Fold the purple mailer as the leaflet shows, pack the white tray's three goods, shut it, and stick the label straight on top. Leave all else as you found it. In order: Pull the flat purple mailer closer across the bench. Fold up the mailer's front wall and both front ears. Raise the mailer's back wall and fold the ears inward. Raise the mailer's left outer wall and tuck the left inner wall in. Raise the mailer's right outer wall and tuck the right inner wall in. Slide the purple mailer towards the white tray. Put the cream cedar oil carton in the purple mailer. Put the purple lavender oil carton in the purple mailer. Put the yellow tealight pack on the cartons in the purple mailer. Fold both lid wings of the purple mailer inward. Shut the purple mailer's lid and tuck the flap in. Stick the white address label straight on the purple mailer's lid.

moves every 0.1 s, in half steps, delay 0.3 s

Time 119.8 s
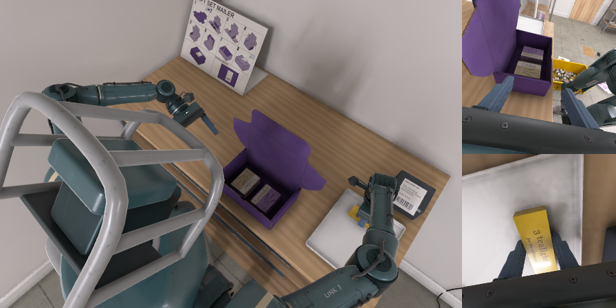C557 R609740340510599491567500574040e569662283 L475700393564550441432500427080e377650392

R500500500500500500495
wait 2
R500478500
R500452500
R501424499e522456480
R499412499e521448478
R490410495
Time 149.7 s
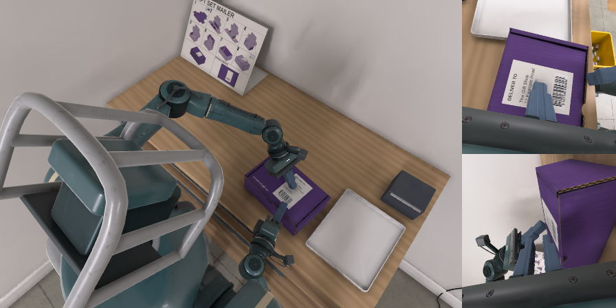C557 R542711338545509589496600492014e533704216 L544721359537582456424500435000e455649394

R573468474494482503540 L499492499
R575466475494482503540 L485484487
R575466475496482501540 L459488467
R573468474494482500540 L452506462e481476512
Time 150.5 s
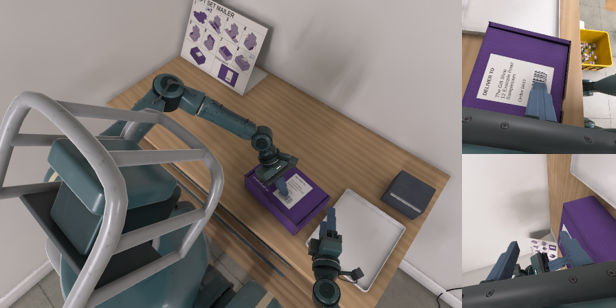C557 R571696326518517597497599483080e555669200 L537721352537582456424500435000e452644396

hold
hold
hold
hold
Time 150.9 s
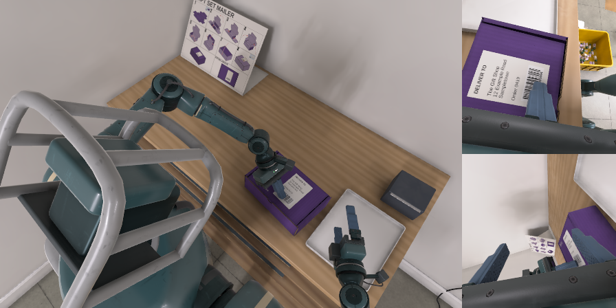C557 R575694324515518597497598483110e554669199 L537722352538581456424501435000e452645396

hold
R501502501
hold
R503502503
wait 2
L500488500
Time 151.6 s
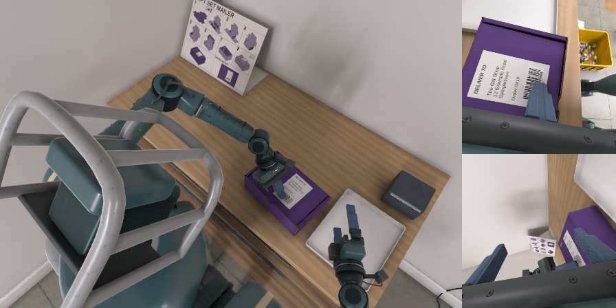C557 R575695325515517597497598483110e554669199 L537722352538582456424501435000e452645396

L496466501501498501540
L485448516500492500540
L464450532500484500540e455452519
L445458553500474500540e428444525
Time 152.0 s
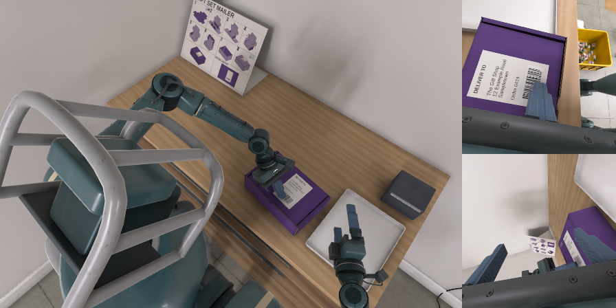C557 R575695325515517597497598483110e554669199 L536717353538582457425500434003e451643396

L433464566500468500540e411446524
L426466573499464501540e401452519
L424466574499464501540e402452511
L424466574500464500540e392468506
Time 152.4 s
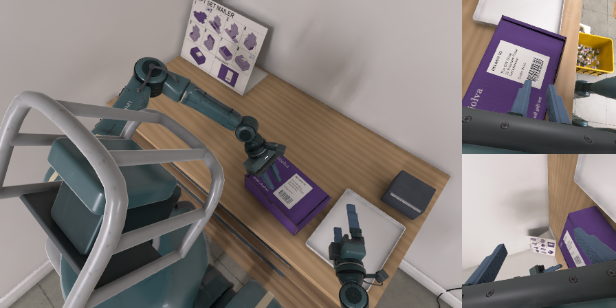C557 R575695325515517597497598483110e554669199 L524709364546582465439500421039e437632401

L424466574500464500540e385490502
L421468574500464500540e383512496
L429470570501466501540e396512489
L454480544501478501500
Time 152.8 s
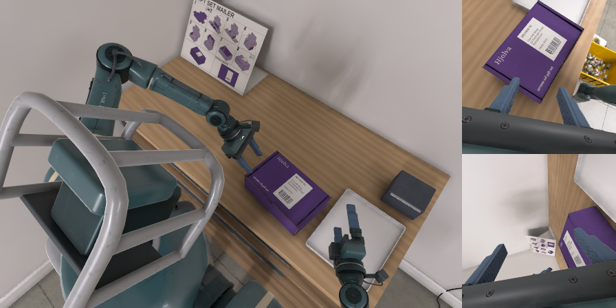C557 R575695325515517597497598483110e554669199 L510702378553582476459500409070e415626403

hold
hold
L501502501
hold
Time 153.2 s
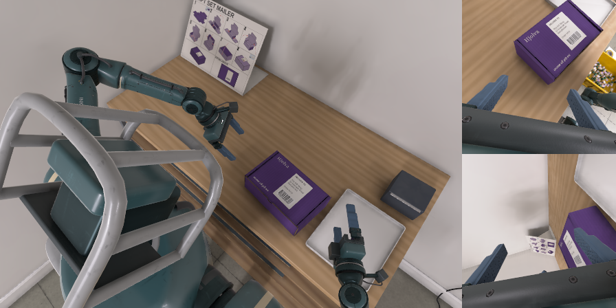C557 R575695325515517597497598483110e554669199 L500698387556582486475500403106e400628401

hold
hold
hold
hold
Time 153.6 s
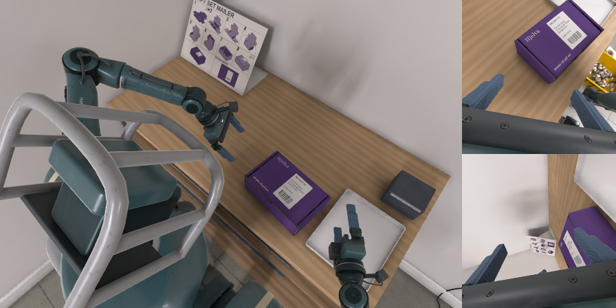C557 R575695325515517597497598483110e554669199 L500698387555582485474500403110e400628401

hold
hold
hold
hold
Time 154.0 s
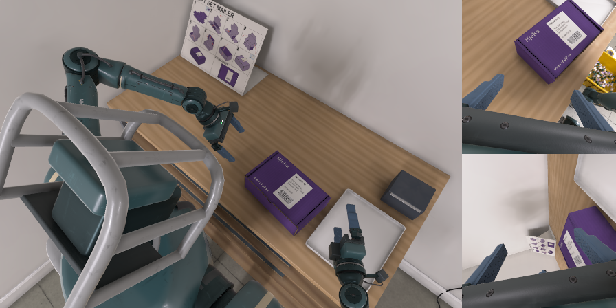C557 R575695325515517597497598483110e554669199 L500698387555582485474500403110e400628401

hold
hold
hold
hold
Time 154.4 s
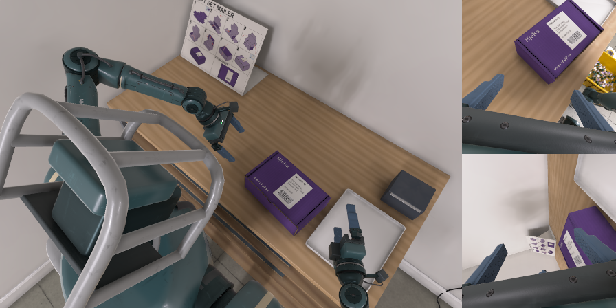C557 R575695325515517597497598483110e554669199 L500698387555582485474500403110e400628401

done
